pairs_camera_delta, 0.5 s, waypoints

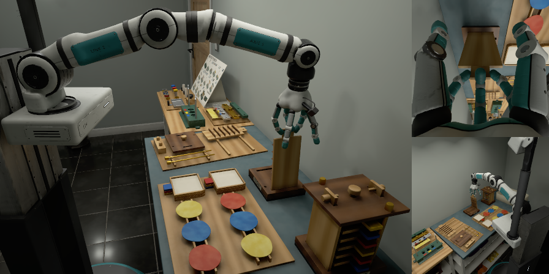R 274 -21 949, -1 85 53, -77 -35 54, 71, tips 0 -92 146, 86 -28 147, 17 19 147, 8 -11 127, -24 -10 147. Base. Camera 647, -1 -90 -44

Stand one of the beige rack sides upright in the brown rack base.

position x=+6 y=+15 z=-18 rotation rx=-5.7 ry=+0.4 rz=-1.3 grip=-15 thumb thumb_x=+0 thumb_y=+1 thumb_z=+0 middle middle_x=-14 middle_y=-12 middle_z=-9 ring ring_x=+0 ring_y=-1 ring_z=-1 little little_x=+16 little_y=+9 little_z=-9 | base forward=+0 left=+0 turn_left=+0.0
